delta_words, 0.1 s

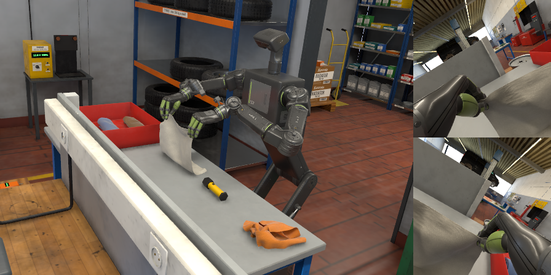R -143 617 1855, -28 88 -38, -76 -45 -48, 0, tips 13 42 125, 22 50 125, 4 51 126, -13 46 122, -28 49 109. L -18 618 1660, -46 88 -8, 77 44 47, 0, tips 15 -38 126, 22 -50 125, 3 -49 126, -12 -47 122, -28 -49 110. Base. Camera 1670, 3 36 93, 100 -8 0

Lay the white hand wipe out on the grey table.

R left 12 down 14 near 7 tipaway 0t505530486i497483493m501491496r500500500 L left 12 down 15 near 7 tipleft 1t504466484i497518492m502508495r500499500l500500500 B500500500
